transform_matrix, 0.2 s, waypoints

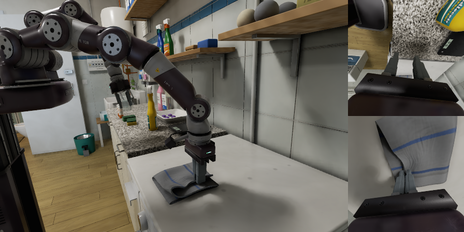R 495 -464 32, 0 5 -100, -2 100 5, 6. L 381 62 202, 14 -23 -96, 99 0 14, 40. Camera 233 -907 357, 38 89 -24, 91 -41 -6
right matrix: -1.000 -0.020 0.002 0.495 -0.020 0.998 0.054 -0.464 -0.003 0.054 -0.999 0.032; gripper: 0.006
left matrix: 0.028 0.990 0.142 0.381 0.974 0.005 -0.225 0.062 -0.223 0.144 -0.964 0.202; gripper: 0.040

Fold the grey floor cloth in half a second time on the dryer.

right matrix: -1.000 -0.019 0.001 0.495 -0.019 0.999 0.050 -0.465 -0.002 0.050 -0.999 0.037; gripper: 0.005
left matrix: 0.028 0.990 0.141 0.381 0.974 0.005 -0.224 0.062 -0.223 0.144 -0.964 0.202
